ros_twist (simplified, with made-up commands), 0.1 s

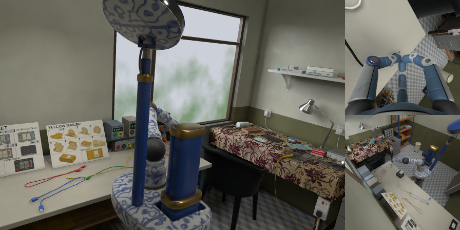R 335 -552 66, -10 -51 -85, -93 -25 26, 2, tips 0 -11 142, 7 3 141, -7 3 141. Base. Camera -876 666 818, 75 -61 -26, -61 -79 9

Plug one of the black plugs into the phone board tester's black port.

twist: {linear: {x: -0.001, y: -0.002, z: -0.006}, angular: {x: 0.65, y: -0.13, z: 0.00}}
gripper: {position: 0.024}
thumb: {thumb_x: 0.000, thumb_y: 0.000, thumb_z: 0.000}
index: {index_x: 0.000, index_y: 0.000, index_z: 0.000}
middle: {middle_x: 0.000, middle_y: 0.000, middle_z: 0.000}
cmd_vel: {linear: {x: 0.000, y: 0.000}, angular: {z: 0.00}}
